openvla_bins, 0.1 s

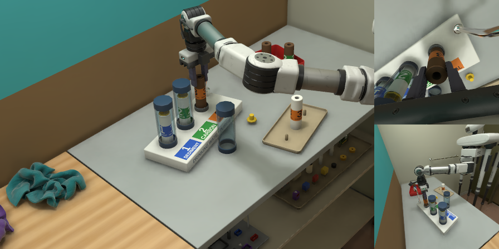R 40 -147 1800, 9 80 59, 78 -42 46, 35. Base. Camera 1949, -8 -80 -59

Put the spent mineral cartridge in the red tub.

128 127 127 125 95 104 0 128 128 128
